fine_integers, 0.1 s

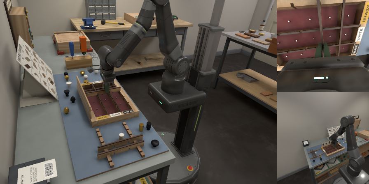R 486 -45 70, 0 -13 -99, -1 -99 13, 5. Base. Camera 781 897 660, -40 -75 -52, -90 43 6
48554,-4474,7028,30107,-221,8,522,0,0,0

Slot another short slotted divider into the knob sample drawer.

48473,-4548,6493,30668,-224,-22,21,-6,24,3
